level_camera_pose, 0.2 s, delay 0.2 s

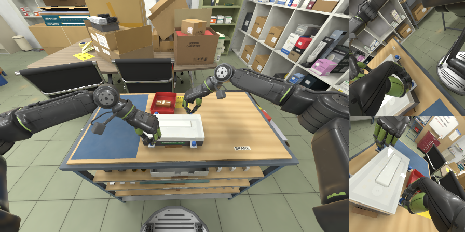R 80 413 432, -1 100 0, -99 -1 15, 2, tips 15 38 124, 23 56 125, 6 53 123, -10 40 66, -21 39 59. L -94 415 266, 1 100 0, -99 1 14, 0, tips 16 -42 123, 23 -55 124, 6 -50 122, -10 -41 63, -21 -40 57. Base. Head 0 46. Camera 498, 0 72 69, 100 0 0
R520603358499600500401499515002t500500500i500500500m500500500r500500500l500500500 L477604316501600500401501514000t500500500i500500500m500500500r500500500l500500500 B500500500 E500500

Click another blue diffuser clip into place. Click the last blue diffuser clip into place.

R521608357500600500401500514000t500505499i500497499m500500501r500500498l500500499 L476608316501600499401501514000t500498500i500501500m500497502
